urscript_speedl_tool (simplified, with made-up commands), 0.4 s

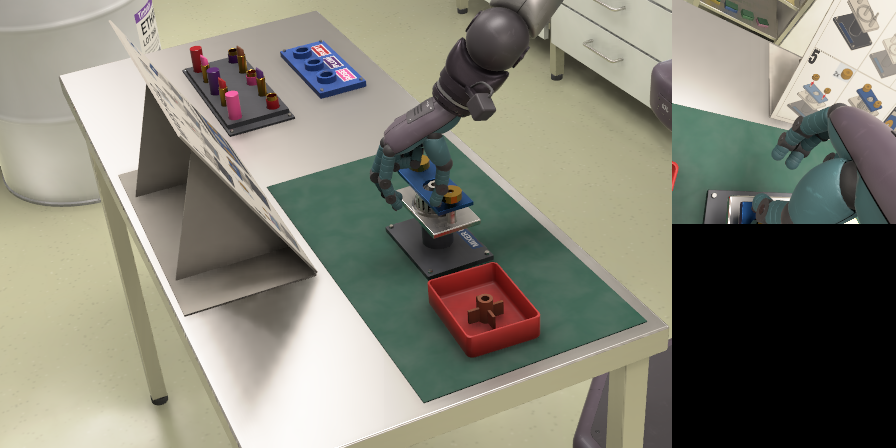R 28 787 1251, 1 100 0, -100 1 4, 35, tips 22 22 124, 24 72 125, 6 72 125, -10 40 66, -21 39 60. Base. Camera 903, -5 55 83, 100 10 0

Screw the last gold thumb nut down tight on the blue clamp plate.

speedl(in_tool([-0.029, -0.090, -0.001, 0.00, 0.00, 0.00]), a=5)
rq_move(172)
set_thumb([-0.014, 0.000, 0.000])
set_index([0.000, 0.000, 0.000])
set_middle([0.000, 0.000, 0.000])
set_ring([0.000, 0.000, 0.000])
set_little([0.000, 0.000, 0.000])
set_base([0.000, -0.001, -0.003])
